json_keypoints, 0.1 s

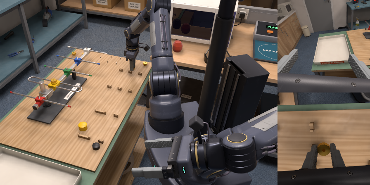R 73 -650 80, 0 0 -100, 52 85 0, 27. L 293 255 422, 84 -44 -31, -52 -81 -27, 110. Base. Camera 435 667 972, -23 -75 -62, -96 28 1
{"right": {"points": [73.7, -650.4, 199.5, 61.3, -670.3, 79.6, 85.6, -630.4, 79.5]}, "left": {"points": [192.1, 307.5, 458.9, 259.5, 202.0, 404.6, 327.1, 307.5, 439.3]}, "base": [0.0, 0.0, 0.000]}

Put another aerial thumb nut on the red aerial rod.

{"right": {"points": [118.1, -632.6, 223.8, 113.5, -641.8, 103.8, 122.1, -623.2, 103.8]}, "base": [-0.1, 0.0, 0.000]}
